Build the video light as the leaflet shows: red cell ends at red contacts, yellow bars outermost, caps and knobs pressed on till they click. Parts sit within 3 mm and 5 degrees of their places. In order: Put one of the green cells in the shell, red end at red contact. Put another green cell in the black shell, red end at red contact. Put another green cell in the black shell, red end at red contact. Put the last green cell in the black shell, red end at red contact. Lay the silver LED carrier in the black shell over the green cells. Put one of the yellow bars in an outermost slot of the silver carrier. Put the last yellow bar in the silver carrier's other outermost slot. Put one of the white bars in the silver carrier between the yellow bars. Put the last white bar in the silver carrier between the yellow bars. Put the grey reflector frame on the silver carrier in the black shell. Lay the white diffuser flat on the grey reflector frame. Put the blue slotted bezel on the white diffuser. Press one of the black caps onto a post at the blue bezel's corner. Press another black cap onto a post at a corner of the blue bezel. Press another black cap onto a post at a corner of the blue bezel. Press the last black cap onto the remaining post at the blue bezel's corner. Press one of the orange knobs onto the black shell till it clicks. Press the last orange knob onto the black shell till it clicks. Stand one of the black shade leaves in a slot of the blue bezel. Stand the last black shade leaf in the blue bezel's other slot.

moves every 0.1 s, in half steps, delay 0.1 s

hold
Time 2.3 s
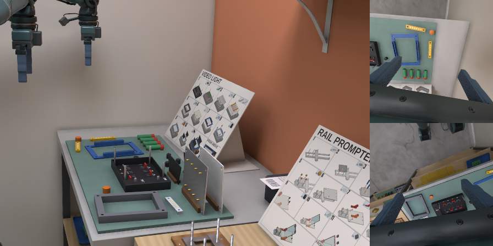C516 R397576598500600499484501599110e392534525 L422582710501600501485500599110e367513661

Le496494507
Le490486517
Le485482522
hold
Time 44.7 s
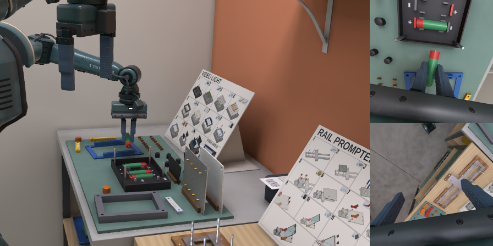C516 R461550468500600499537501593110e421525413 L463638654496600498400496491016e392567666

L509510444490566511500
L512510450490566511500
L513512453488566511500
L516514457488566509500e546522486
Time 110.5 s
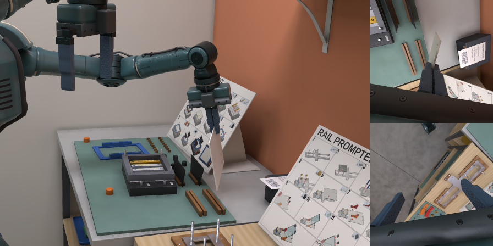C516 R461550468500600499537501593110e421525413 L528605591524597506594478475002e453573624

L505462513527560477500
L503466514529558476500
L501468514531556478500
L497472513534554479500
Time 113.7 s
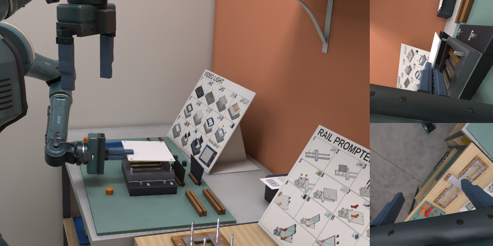C516 R461550468500600499537501593110e421525413 L471633612598504521496600499002e407584659

hold
L500500500
L500500500
hold
L501504506500502500500
L502510510
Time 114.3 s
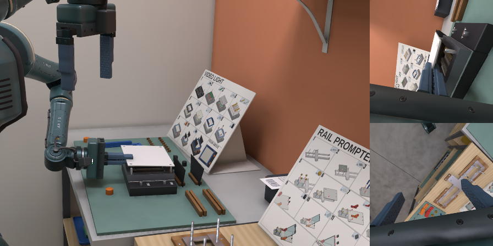C516 R461550468500600499537501593110e421525413 L471636612598505521495600499002e408586658

L502512508500502498500
L500514502
L500512500
L500512500
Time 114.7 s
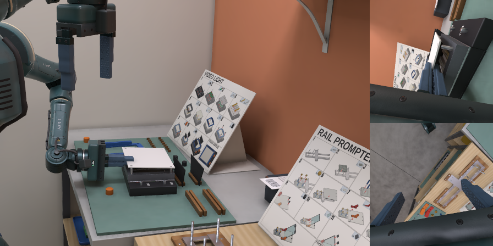C516 R461550468500600499537501593110e421525413 L471638613598504520496600499002e408586658

hold
hold
hold
L500500500500500500510
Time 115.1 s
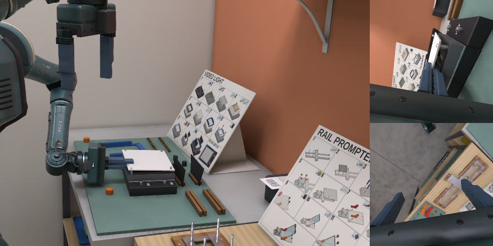C516 R461550468500600499537501593110e421525413 L471639613598504520496600499002e408587658

L500500500500500500507
hold
hold
L500498500
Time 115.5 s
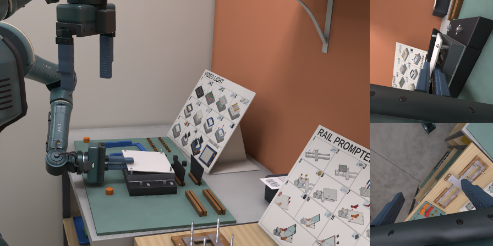C516 R461550468500600499537501593110e421525413 L471639613598504520496600499008e408587658

L500496500
hold
hold
L494498500
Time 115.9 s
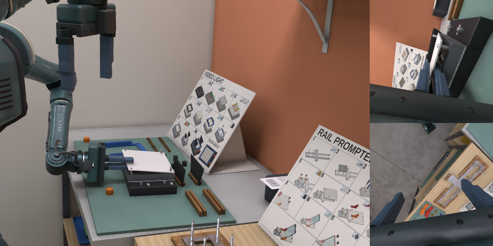C516 R461550468500600499537501593110e421525413 L471639613598505520496600499008e408587658

L481498497
L469498493
L469498493
L479498497
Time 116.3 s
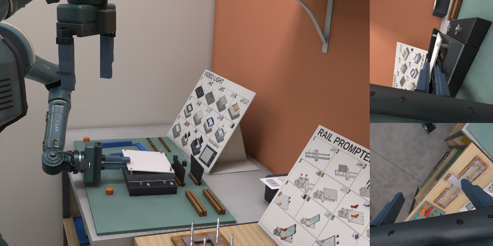C516 R461550468500600499537501593110e421525413 L468639612598505520496600499008e407587658

hold
hold
L500500500
hold
L500496500493500504500
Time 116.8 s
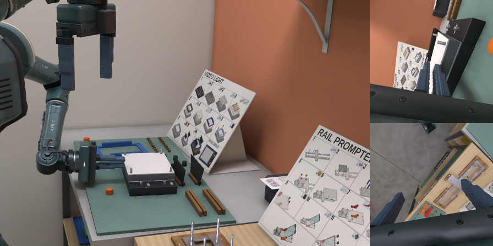C516 R461550468500600499537501593110e421525413 L465638612598504520496600499008e406588658

L501490504481498513500
L501484512464496521516
L499482521454492528500
L499486527446488532500
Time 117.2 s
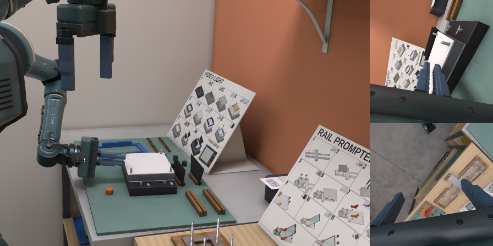C516 R461550468500600499537501593110e421525413 L465636614596519520485597481016e400579663

L498490532446484532500
L496492534446480532500
L497494536449478534500
L495498538451474533500
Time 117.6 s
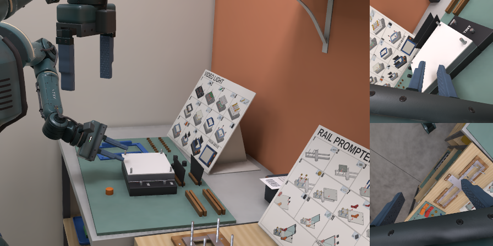C516 R461550468500600499537501593110e421525413 L464634619587545519470580448024e390568666

L496500542453470535500
L494502543455468536500
L493502545457464536500
L491502548460460537500
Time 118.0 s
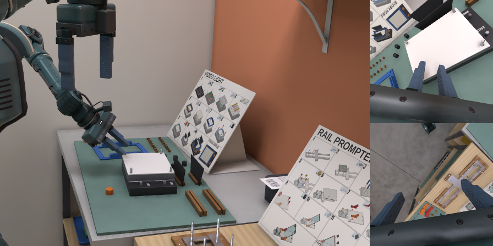C516 R461550468500600499537501593110e421525413 L464634628570570515469549418024e378560667

L493504547462460538500
L494504549465458540500
L492506549469454539500
L491506554473452540500
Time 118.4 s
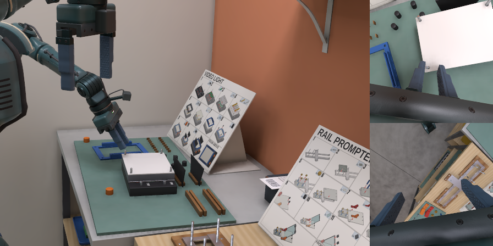C516 R461550468500600499537501593110e421525413 L463634638545589510487517402024e376558666

L489506556477452541500
L491508562481452540500
L493512570486452541500
L497518577490464533500
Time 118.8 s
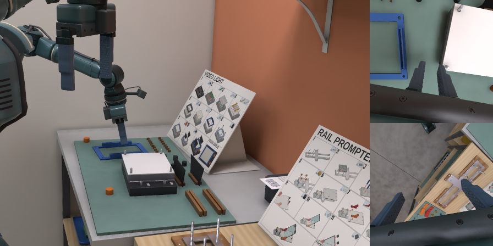C516 R461550468500600499537501593110e421525413 L461635650516599503519500402024e382560667

L500528581496482516500
L501534570
L501536545
L502528522
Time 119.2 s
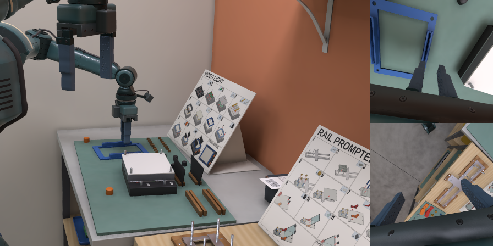C516 R461550468500600499537501593110e421525413 L461641667501600500535499406024e389563667

hold
hold
hold
hold
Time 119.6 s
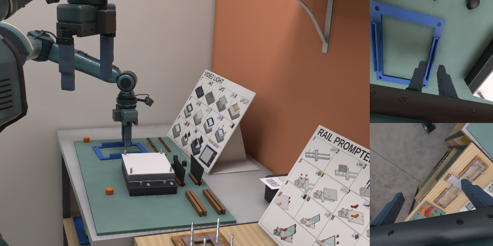C516 R461550468500600499537501593110e421525413 L461644669501600500535500406024e389563667

L498514499
L496528499500498500500
L496536499
L498536499
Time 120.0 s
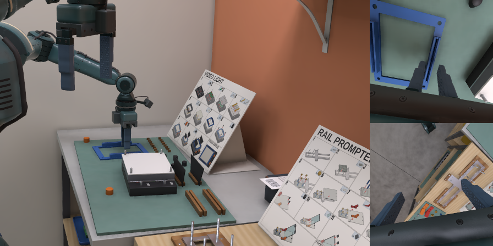C516 R461550468500600499537501593110e421525413 L460647669501600500535500406024e390564667

L498530499
L498522500
L500512500
hold
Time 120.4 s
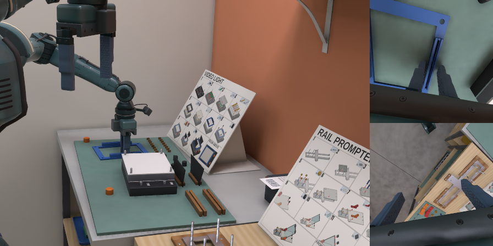C516 R461550468500600499537501593110e421525413 L460653669501600500536500407024e392565666

hold
L500500500500500500476
hold
hold
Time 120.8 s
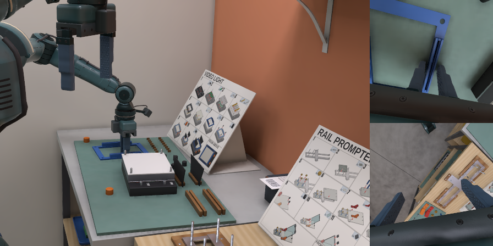C516 R461550468500600499537501593110e421525413 L460654669501600500536500407019e392566666

hold
hold
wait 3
L501476498500494500500
L505450495500486500500
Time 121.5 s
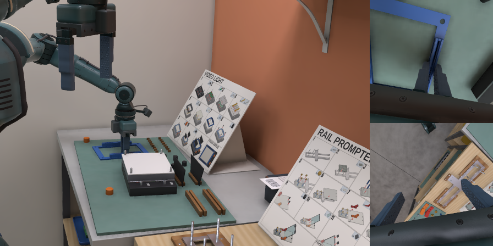C516 R461550468500600499537501593110e421525413 L460654669501600500536500407011e392566666

L516426483500474500500
L527418468500462500500
L538424453500452500500
L545440443500448500500
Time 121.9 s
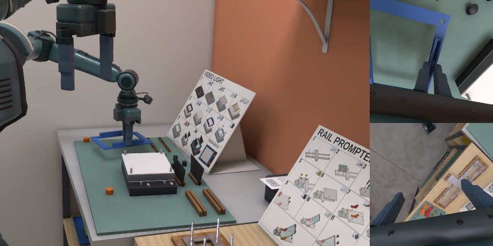C516 R461550468500600499537501593110e421525413 L463640665501600500552500415011e390563666

L553456439499448502500
L554466437498448500500
L554476435500448500500
L553482433500448500500
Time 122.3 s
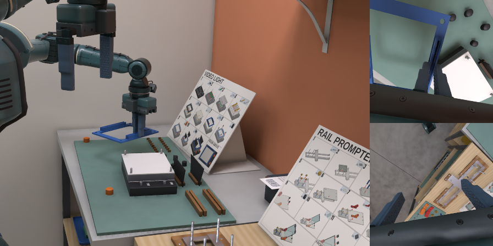C516 R461550468500600499537501593110e421525413 L474629651501600500583499444011e402566665

L556492434500446500500
L554500437500446500500e564506478
L552506437500446500500
L549512440500448500500
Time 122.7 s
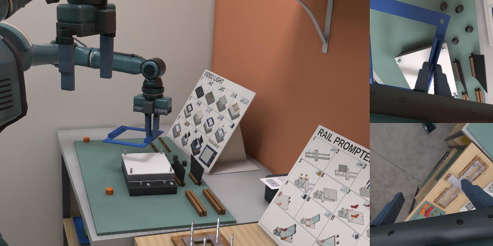C516 R461550468500600499537501593110e421525413 L484628639501600500597499474011e412568661

L543522448500450500500
L535528458500454500500
L522530474500464500500
L511526485500476500500
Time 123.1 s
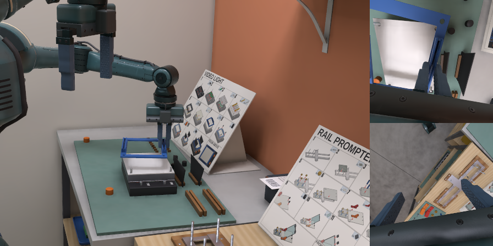C516 R461550468500600499537501593110e421525413 L494632628501600500599499510011e423571656

L503516495500488500500
hold
hold
hold
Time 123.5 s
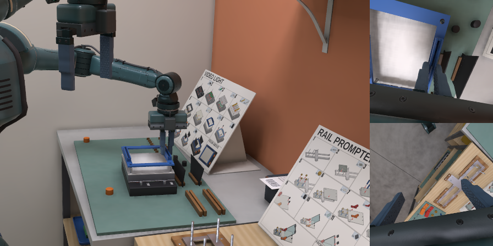C516 R461550468500600499537501593110e421525413 L495636626501600500598499521011e425572654

L502504500
L504510499
L504514499
L502514500
hold
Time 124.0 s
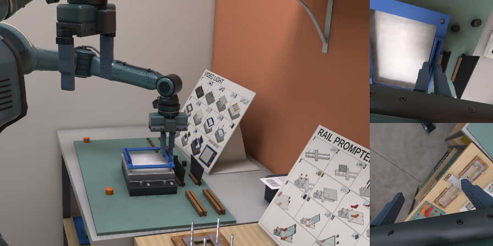C516 R461550468500600499537501593110e421525413 L496637626501600500598499521011e426573654

hold
hold
L498508500
L498518500500500500510
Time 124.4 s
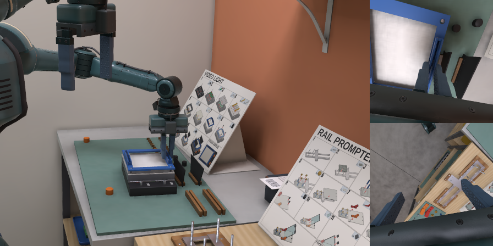C516 R461550468500600499537501593110e421525413 L496639626501600500598499521011e426574653

L500516500500500500507
hold
hold
L500496500
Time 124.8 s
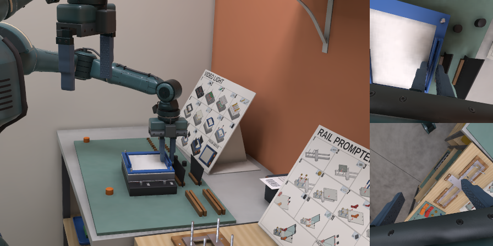C516 R461550468500600499537501593110e421525413 L496641626501600500598499521018e426574653

L500484502502498501500
L502470510504498501510
L507466537507498502500
L511472567511498503500
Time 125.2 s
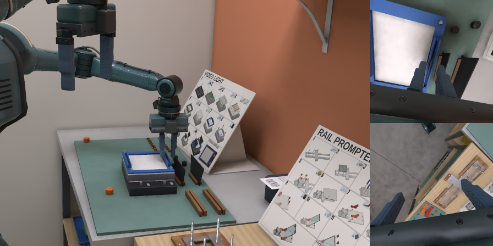C516 R461550468500600499537501593110e421525413 L496637627500600502598499522026e426573653

L517484591516496504500
L517496601516496504500
L518508603516496504500e511492493
L517516601515496502500
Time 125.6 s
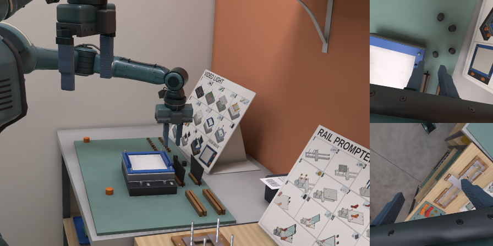C516 R461550468500600499537501593110e421525413 L499634646497599512597500525028e427572653

L519528590515498502500
L515538577515498502500
L510540547511498501500
L504534524508498500500
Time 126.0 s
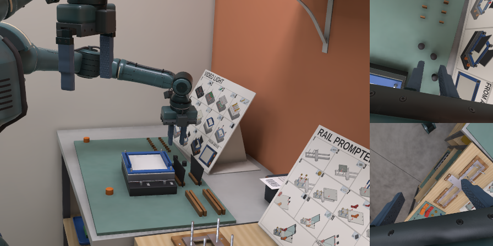C516 R461550468500600499537501593110e421525413 L503641665494597522596500527028e432573649

L502520508
L500508502
L500502500
hold
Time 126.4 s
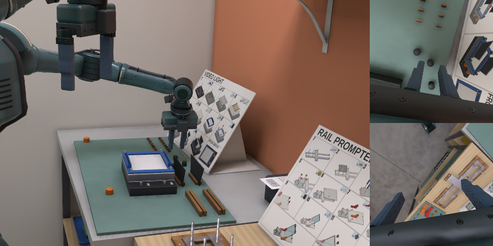C516 R461550468500600499537501593110e421525413 L503644666494597524596499527028e433574648

L500502500
L500516500
L500530500
L500538500
L500536500
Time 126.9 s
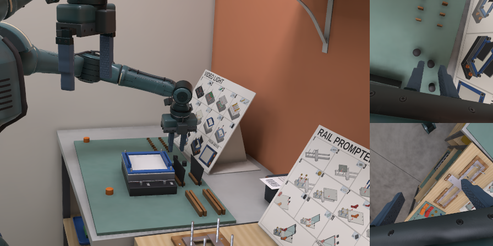C516 R461550468500600499537501593110e421525413 L503647666494597524596499527028e433576648

L500530500
L500524500
L500514500
hold
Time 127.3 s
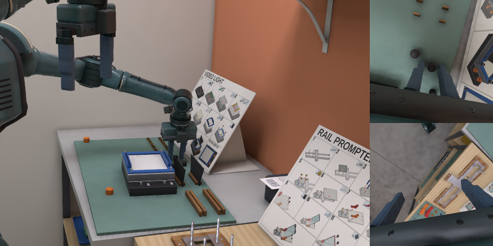C516 R461550468500600499537501593110e421525413 L503653666494597524596499527028e434579646

hold
L500500500502500500472
hold
L500500500500500500500
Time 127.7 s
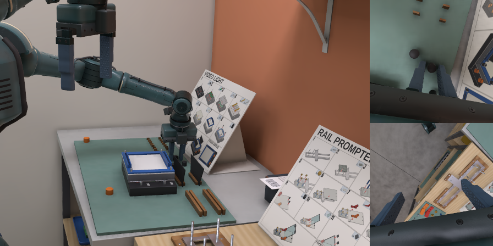C516 R461550468500600499537501593110e421525413 L503654666495597525596499527019e434579646

hold
L498496500
L496476493
L489450482500502500500
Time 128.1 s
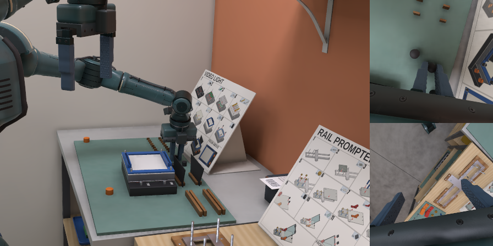C516 R461550468500600499537501593110e421525413 L502654666494597524596499527015e434579646

L480432460500504500500e470460535
L466426440500504500500e460462537
L459432428500506500500e463470532
L459446428499506502500e472480521
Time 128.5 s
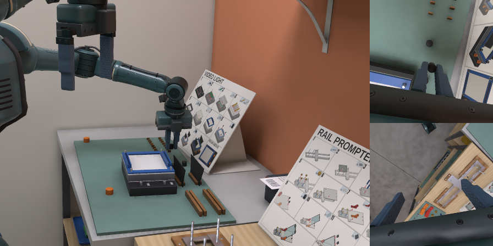C516 R461550468500600499537501593110e421525413 L498639656496597525597498525015e428573652

L466472440499504502500e483490513
L477494458499502502500
L488504478
hold
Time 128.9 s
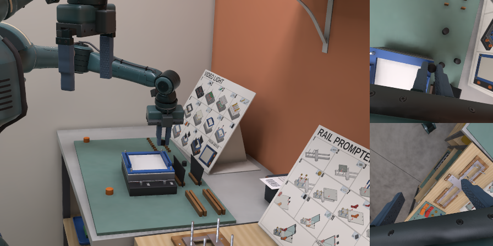C516 R461550468500600499537501593110e421525413 L491635646496597525598499522015e423570656

hold
hold
L498512500
L498522499498502499500
L498526500
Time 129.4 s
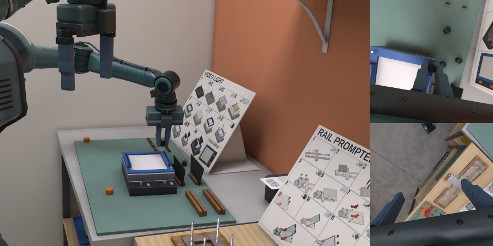C516 R461550468500600499537501593110e421525413 L491636645496597524598499522015e423571656

L500520500
L500518500
L500514500
L499514502
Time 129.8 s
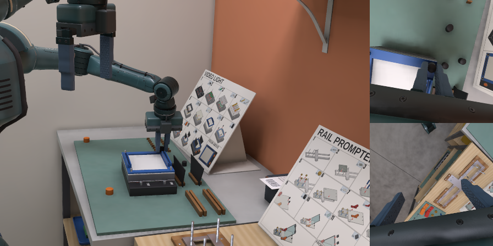C516 R461550468500600499537501593110e421525413 L491640645496597524598499521015e423572656

L499520502
hold
hold
hold
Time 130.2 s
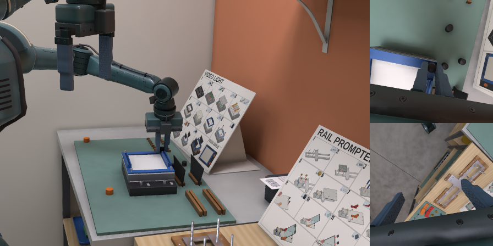C516 R461550468500600499537501593110e421525413 L491640645497597524598498521015e423572655

L498512500
L498506500
L500502500
L500498500
L500496500
hold
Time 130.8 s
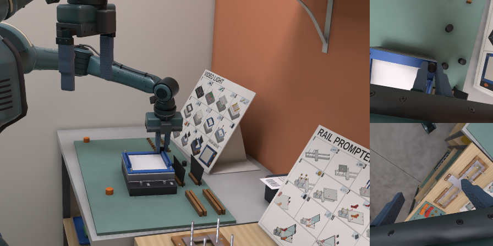C516 R461550468500600499537501593110e421525413 L491640645496597524598499521015e423572656

hold
L500496500500500500510
L500496500500500500507
hold
hold
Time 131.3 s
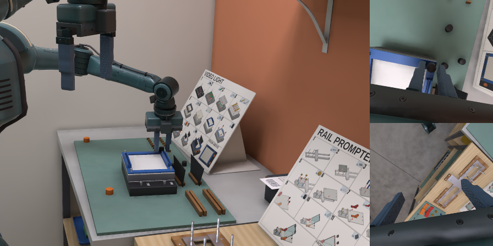C516 R461550468500600499537501593110e421525413 L491639645497597524598498521024e423572656

L500498498
L500486498
L501472504500500500506
L502472522493498498500
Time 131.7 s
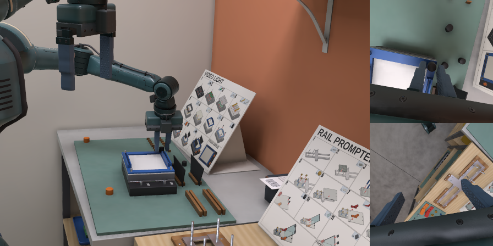C516 R461550468500600499537501593110e421525413 L491638645496597524598499521022e423571656

L505482544484496496500
L505502569480494495500
L508520581478496495500
L507536577480496495500
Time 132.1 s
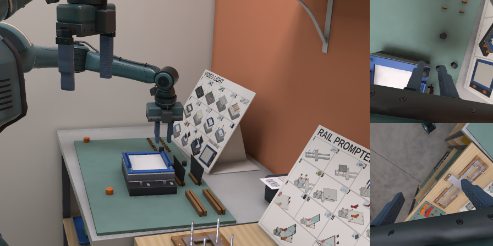C516 R461550468500600499537501593110e421525413 L492635653498599515597498523028e419570658

L506540564483496496500
L503538545487498497500
L502530524491498498500
L502518508
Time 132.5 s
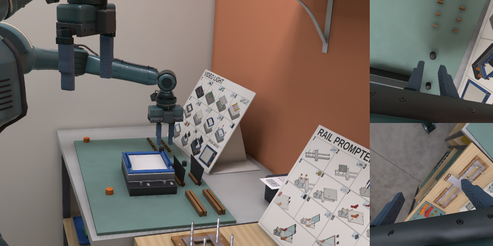C516 R461550468500600499537501593110e421525413 L493642667501600502597499526028e419573657

L500506502
hold
hold
L500516500e501500498
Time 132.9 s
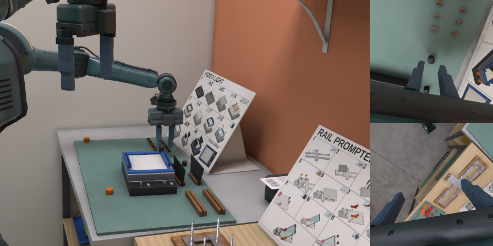C516 R461550468500600499537501593110e421525413 L493644668501600500596499526028e420574657

L500532500e505504495
L500538498500498498500
L500536498
L500530500
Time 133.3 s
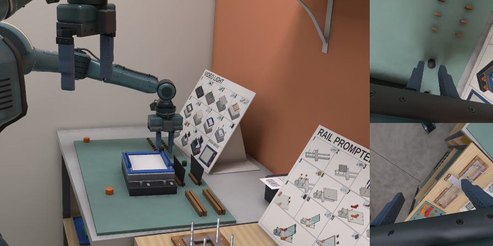C516 R461550468500600499537501593110e421525413 L493651668502600500596498527028e421575656

L500524500
hold
hold
hold
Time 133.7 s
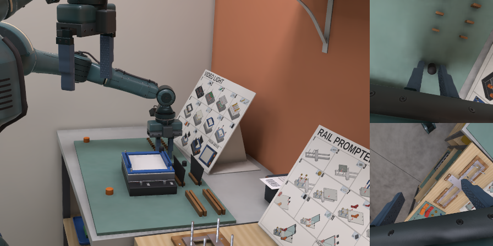C516 R461550468500600499537501593110e421525413 L493655668502600500596498527028e421577655

L500500500502500500472
hold
hold
hold
hold
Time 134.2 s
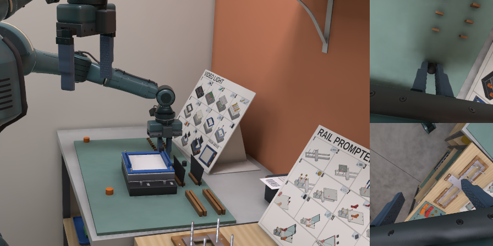C516 R461550468500600499537501593110e421525413 L493655668502600501596498527015e421577655

hold
L497490497
L491472490
L478456477500502500500
L457448461
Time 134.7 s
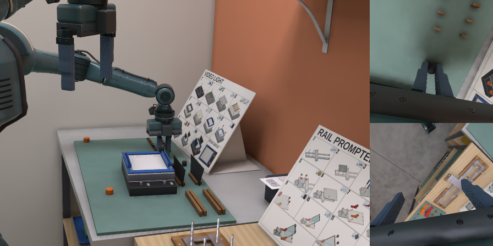C516 R461550468500600499537501593110e421525413 L492652667502600501596498527015e419576657

L441448447499504502500
L435452438
L432458437498504500500
L432462435
